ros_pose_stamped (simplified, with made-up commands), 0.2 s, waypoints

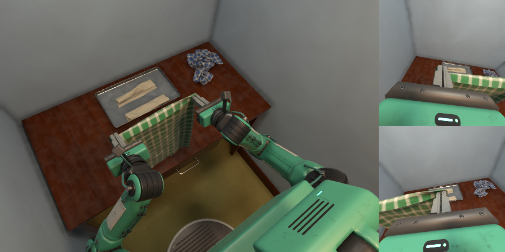R 564 -157 1305, 94 -1 -33, -1 -100 0, 2. L 562 157 1330, 94 -1 -33, -1 -100 1, 2. Base. Camera 204 204 1996, 35 -35 -87, -58 -81 9
right_pose: {position: {x: 0.5636, y: -0.1569, z: 1.3046}, orientation: {x: 0.816, y: -0.005, z: 0.578, w: 0.002}}
right_gripper: {position: 0.0021}
left_pose: {position: {x: 0.5621, y: 0.1566, z: 1.3299}, orientation: {x: 0.817, y: -0.004, z: 0.577, w: 0.006}}
left_gripper: {position: 0.0019}
base: {forward: 0.0000, left: 0.0000, turn_left: 0.000}

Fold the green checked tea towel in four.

right_pose: {position: {x: 0.5570, y: -0.1570, z: 1.2967}, orientation: {x: 0.816, y: -0.005, z: 0.578, w: 0.002}}
right_gripper: {position: 0.0035}
left_pose: {position: {x: 0.5555, y: 0.1577, z: 1.3261}, orientation: {x: 0.819, y: -0.007, z: 0.573, w: 0.009}}
left_gripper: {position: 0.0031}
base: {forward: -0.0005, left: 0.0002, turn_left: -0.001}
